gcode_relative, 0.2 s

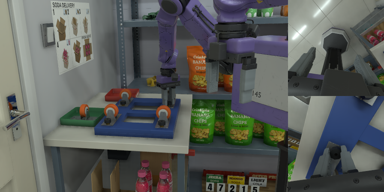R 152 -514 58, 0 0 -100, 100 -8 0, 25. L 356 46 265, 0 0 -100, 0 -100 0, 94. Base. Camera 822 514 447, -45 -85 -28, -88 48 -3

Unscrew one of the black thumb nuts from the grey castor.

T1 G91 G1 X0.0 Y0.1 Z0.0 A-0.4 B0.1 C24.0 S0.0
